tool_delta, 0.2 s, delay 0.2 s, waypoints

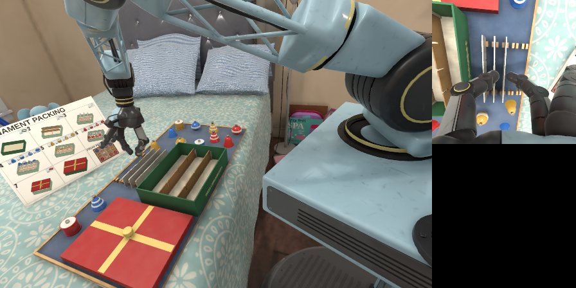R -371 445 712, -11 98 -14, -93 -5 36, 14, tips 0 -22 176, 30 123 159, 0 15 177, -30 125 157. Base. Camera 570, -6 54 84, 99 12 0

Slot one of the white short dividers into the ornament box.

R500511501500501500497t500503500i500501499m500502501r500500500 B500500500
